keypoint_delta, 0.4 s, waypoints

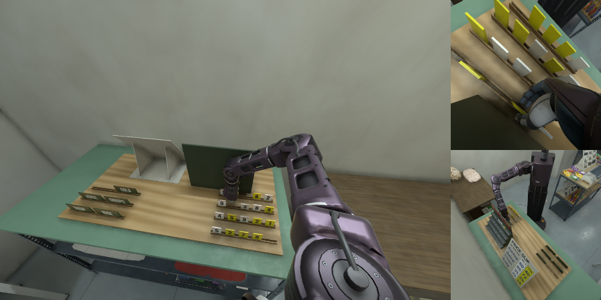R 44 629 443, 9 81 58, -12 59 -80, 18, tips 13 24 104, 20 55 105, 5 54 105, -8 34 56, -18 32 50. Base. Camera 680, 0 63 78, 100 0 0

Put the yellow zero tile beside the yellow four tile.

R500500500498508489502492511t500507500i500492500m500491500l500500500 B500500500
